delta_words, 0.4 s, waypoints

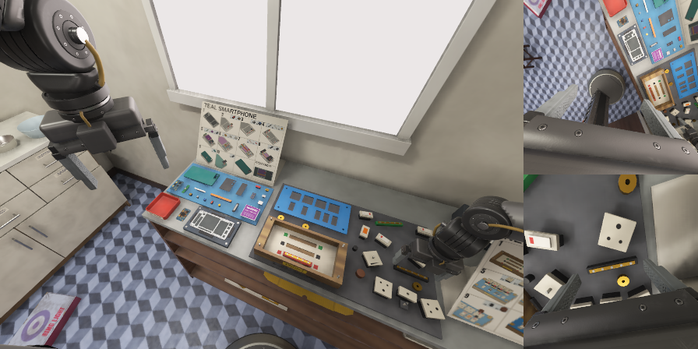R 487 681 240, 0 100 0, 90 0 -43, 109. L -239 268 265, 0 100 0, 90 0 43, 110. Base. Camera 1535, 0 72 69, 100 0 0

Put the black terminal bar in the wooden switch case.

R right 1 down 28 near 2 L right 0 B500500500
